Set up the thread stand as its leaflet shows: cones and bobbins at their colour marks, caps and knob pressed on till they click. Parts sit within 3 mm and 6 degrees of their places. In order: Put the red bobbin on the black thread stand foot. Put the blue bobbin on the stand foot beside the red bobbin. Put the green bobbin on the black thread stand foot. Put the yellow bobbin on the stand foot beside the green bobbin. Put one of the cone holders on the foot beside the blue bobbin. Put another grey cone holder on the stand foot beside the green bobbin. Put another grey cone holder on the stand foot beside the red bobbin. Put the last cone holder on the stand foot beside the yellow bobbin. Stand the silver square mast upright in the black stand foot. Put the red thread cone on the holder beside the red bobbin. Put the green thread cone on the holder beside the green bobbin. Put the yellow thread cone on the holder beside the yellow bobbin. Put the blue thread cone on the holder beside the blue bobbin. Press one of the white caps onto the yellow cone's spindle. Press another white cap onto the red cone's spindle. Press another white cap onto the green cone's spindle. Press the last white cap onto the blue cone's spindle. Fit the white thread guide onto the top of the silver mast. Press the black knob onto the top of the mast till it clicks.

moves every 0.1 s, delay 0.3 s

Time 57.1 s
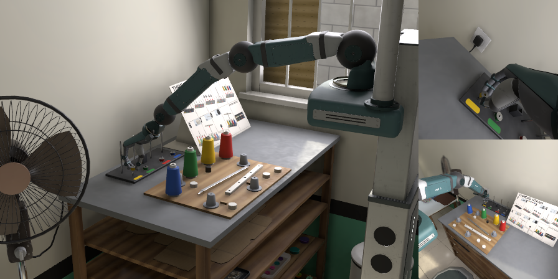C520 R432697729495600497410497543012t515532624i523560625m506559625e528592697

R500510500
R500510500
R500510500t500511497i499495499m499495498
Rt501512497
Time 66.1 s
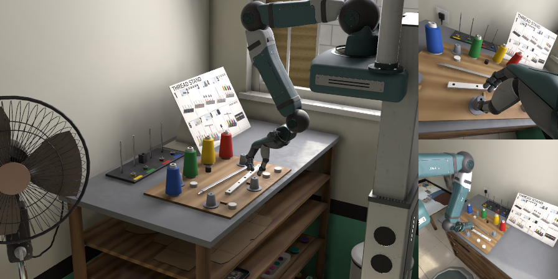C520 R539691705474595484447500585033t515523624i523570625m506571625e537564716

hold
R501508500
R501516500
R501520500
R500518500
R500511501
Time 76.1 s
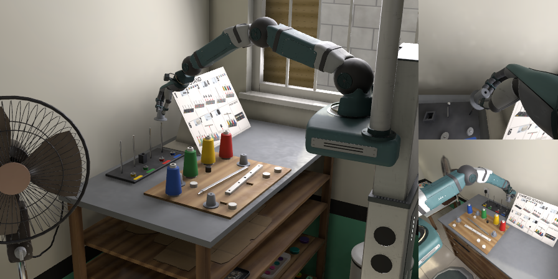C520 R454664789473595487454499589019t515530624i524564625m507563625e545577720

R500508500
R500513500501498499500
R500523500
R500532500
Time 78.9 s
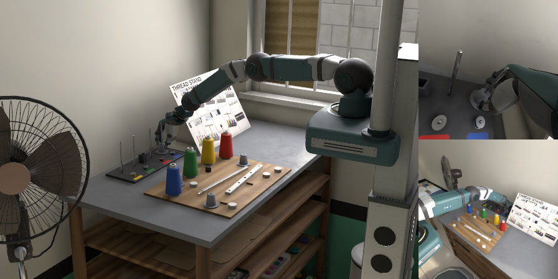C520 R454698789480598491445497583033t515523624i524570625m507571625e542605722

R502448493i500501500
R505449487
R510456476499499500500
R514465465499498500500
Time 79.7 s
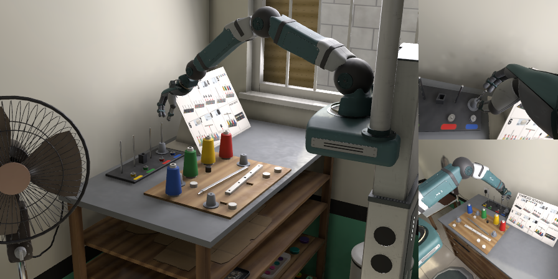C520 R459664777479597490443496582033t515523624i524571625m507571625e545568716

R519511450498497500500
R519511449498496500500
R520511449498496500500
R519511450498496500500
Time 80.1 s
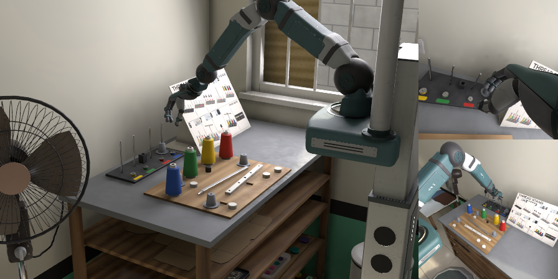C520 R468665757479597487440497580033t515523624i524571625m507571625e549553708

R519512450498495500500
R519511450499495500500
R519511450499494500500
R519511450499494500500
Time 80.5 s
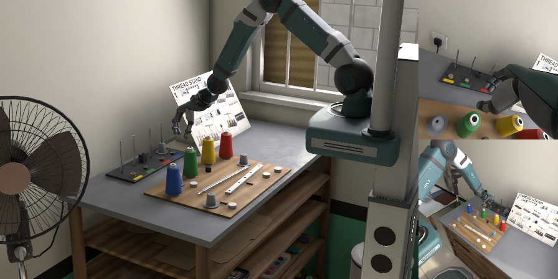C520 R477669736479596484435498576033t515523624i524571625m507571625e550547701

R519511450498494500500
R519511450498493500500
R519511450499493500500
R519511450498492501500
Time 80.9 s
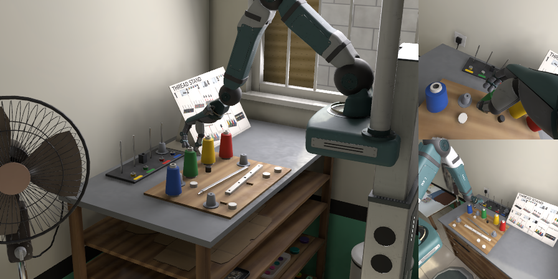C520 R485674715480596481429499570033t515523624i524571625m507571625e549544694

R518513450498492500500
R518515450498491500500
R518519452499491501500
R516522457499491501500
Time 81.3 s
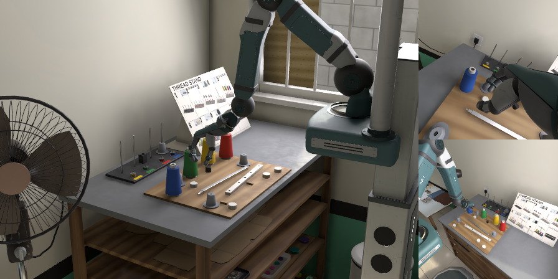C520 R495680692482596477421500561033t515523624i524571625m507571625e545544684

R511522470499494500500
R506519483499497500500
R502511492
R500504497
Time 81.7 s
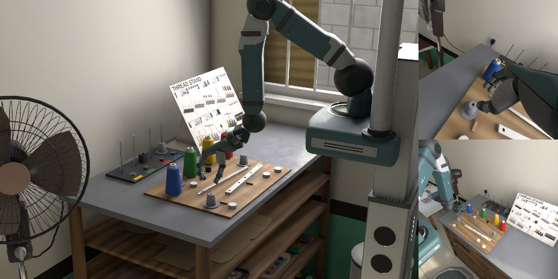C520 R501687676484595474414499552033t515523624i524571625m507571625e539549678

hold
hold
hold
R500508500
R500516499
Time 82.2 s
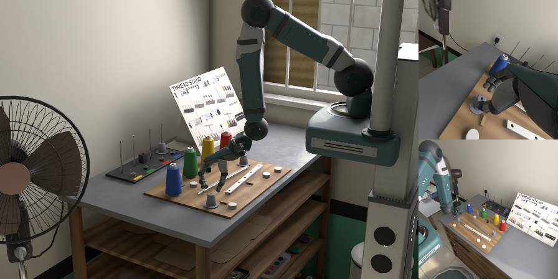C520 R502691673484595473414500550033t515523624i524571625m507571625e535554676

R500520499
R500518500
R500511500
hold
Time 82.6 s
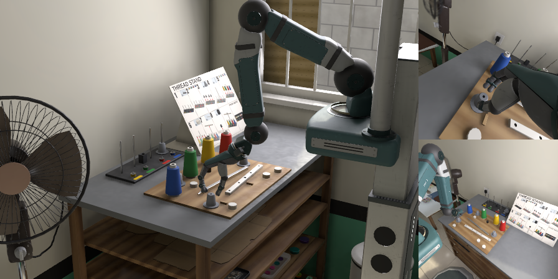C520 R502696673484595473413500550033t515523624i524571625m507571625e533558676

hold
Rt500505500i500496500m500496500
hold
Rt500505500i500496500m500496500
Rt500504500i500495500m500496500
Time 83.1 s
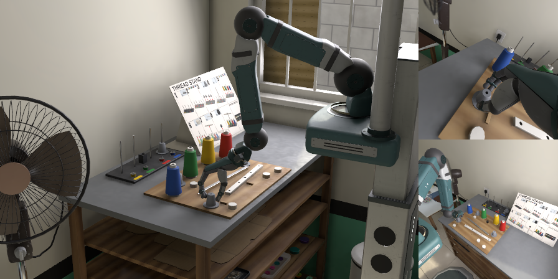C520 R502700673484595473413500550033t515523624i524571625m507571625e530563676

Rt500501500i500498500m500498500
Rt501512496i499495498m499495498
Rt502524492i499491497m499490496
Rt503528489i498488496m499487495
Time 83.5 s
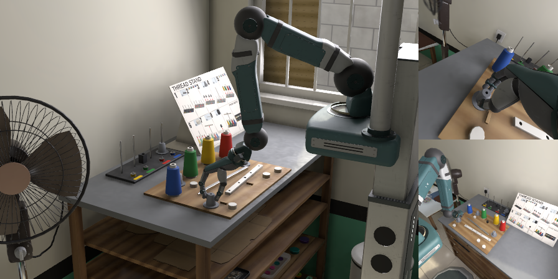C520 R502700673484595473413500550024t515528625i524566625m507567625e530563676

Rt502521493i499491497m500490496
Rt501520493i498489497m500488496
Rm500489496
Rt501519494i499490497
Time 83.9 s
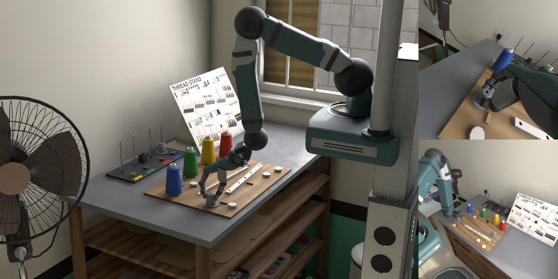C520 R502699673484595473413500550018t516531623i524564625m506566625e530563676

Rt501517494i499491497m499490496
R500499500t501516495i499492498m499491497
R500490500t501515495i499493498m500492497
R499479501
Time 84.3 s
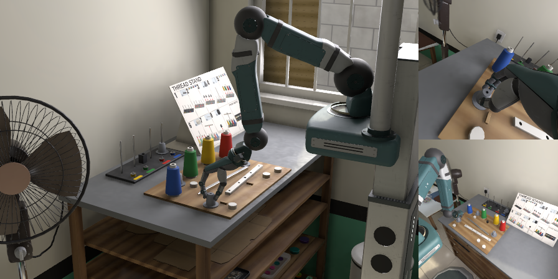C520 R502699673484595473413500550018t516531624i524564625m506565625e530563676

R497465504t500514496
R492456509500502500500i499493498
R485454517500504499500t500514496i499494498
R479458524500505499500t501514496m499493497
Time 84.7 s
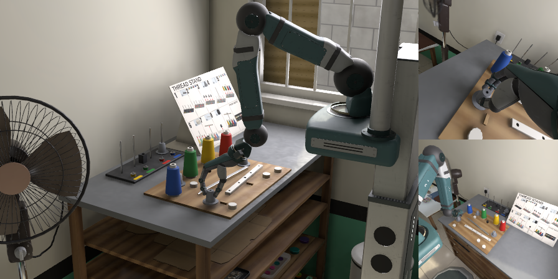C520 R502695673484595473414500550019t516531624i524564625m506565625e533558676

R473467530500506500500
R469476535500507500500
R466484539500507500500
R465489541500507500500
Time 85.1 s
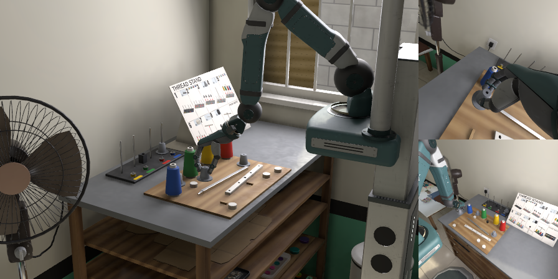C520 R496677679483595474416500554019t515530624i524564625m506565625e546541677

R465493542500506500500t502517495i498493498m500491497
R464494542501506501500t502520493i498492497m500490496
R464494542501505501500t502522492i498490497m500489495
R465495542500505500500
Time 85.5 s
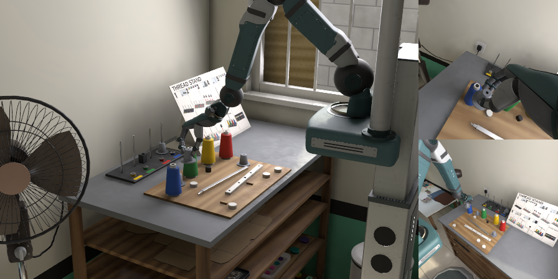C520 R481669695481595475422501563019t515530624i524564625m506565625e550539683

R466495542500505501500t502523492i499489497m500488495
R465495542500505501500
R465494542501504501500
R465494542501504501500
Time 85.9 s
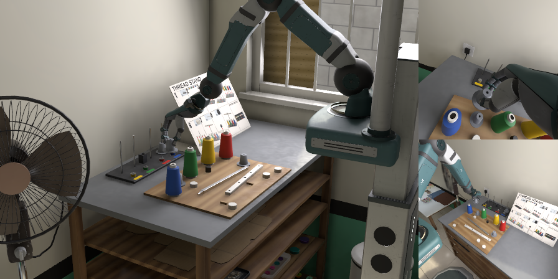C520 R466666712479595477427501569018t515531624i523564625m506565624e546545689

R465495542500504501500t502521493i498491497m499489496
R464496541500504500500
R465497541500503501500t502520493
R467499539501503501500t502519494
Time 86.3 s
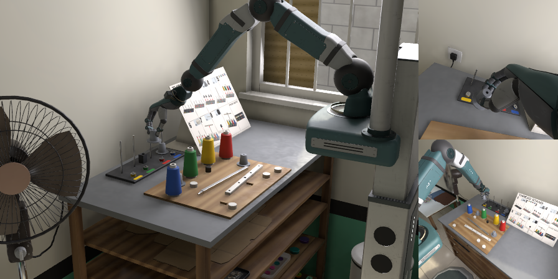C520 R450664730477595479432500573018t515531624i524563625m507565624e542553696

R475503530
R484505519501501501500i499492498
R492504510
Rt502516495i499493498m500491497
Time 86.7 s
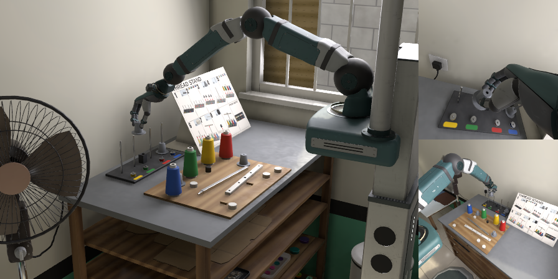C520 R435663747476595480436501577018t515531624i524563625m506565625e536569703

Rt501512497i499495499m500493498
hold
Rt501512497
Rt501511497m500493497
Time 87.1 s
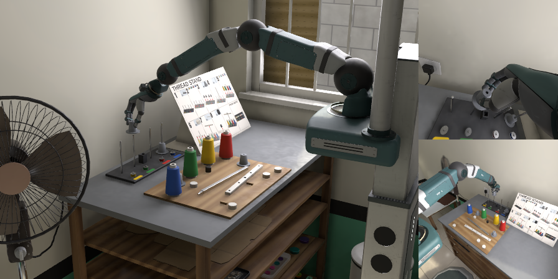C520 R431664752476595480436500577019t515530624i524564625m506565625e534576705

Rt501510497i499496498m500494497
Ri499496499m500494498
Rt501510498
R500502499501499499500t502513497i499495499m499493498
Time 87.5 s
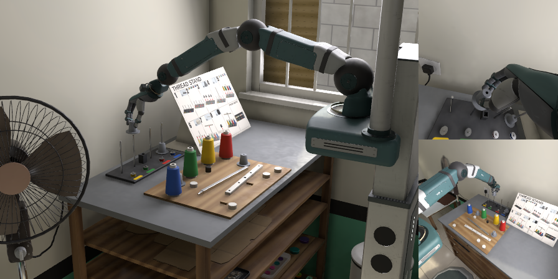C520 R431664752475595481436499577019t515530624i524564625m507565625e534576705

R500505499502497498500
R500508499t501512496
R500512500501499500500t501511497m500494498
R500520500t500510497i499496498
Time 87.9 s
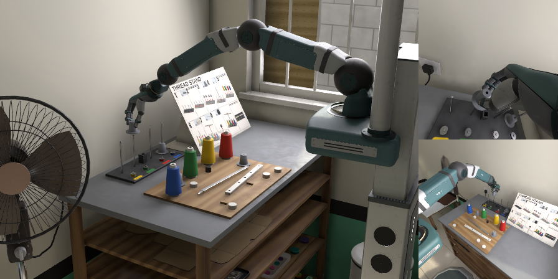C520 R431665752476595481436499577020t515530624i524564625m507565625e534576705

R500529500
R500538500
R500542500t501512497i499495499m500493497
R500544500t501514496i499494499m500492497
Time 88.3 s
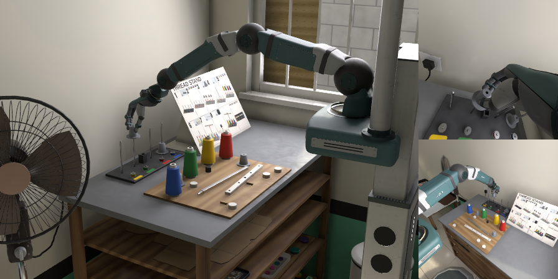C520 R431670752477596482434499575020t516530624i523564625m506565625e533580705

R500542500t501515496
R501535500t501516495i499493498
R500524500t501514496i500494498
R500512500t501513496
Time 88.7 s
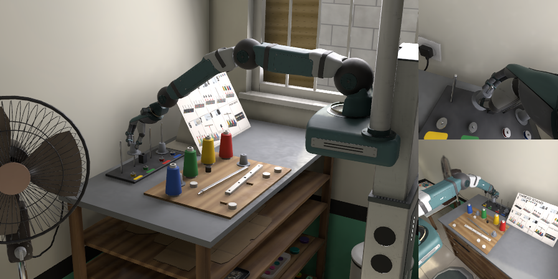C520 R431687752478596482434499575019t515530624i523564625m506565625e531594706

R500504500m500493497
Rt500512497i499495499
hold
hold
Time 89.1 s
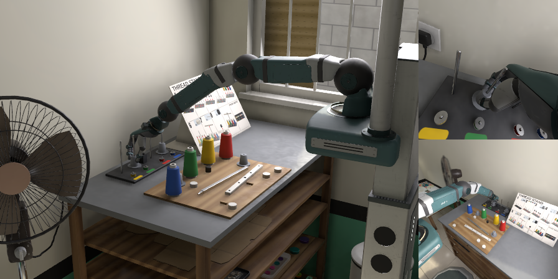C520 R431699752477596482434499575019t515530624i524564625m506565625e531604706

Rt500506498i499497499m500496498
Rt501500500i500500499m500500501
Rt500498500i500502500m500502500
Rt500496500i500504500m500504500
Rt500496499i500505500m500505499
Rt500497500i500503500
Rt500497500i500502500m500501500
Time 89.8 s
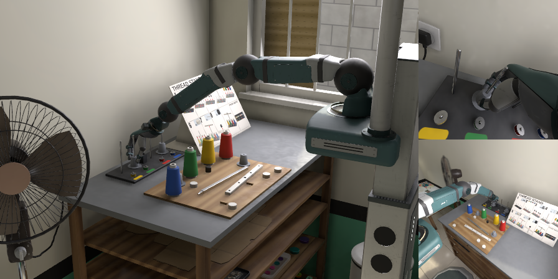C520 R431699752477596482434499575023t515528624i524565625m507567625e531604706

hold
Ri500501500
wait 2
R500490500
R500479500
R501465500
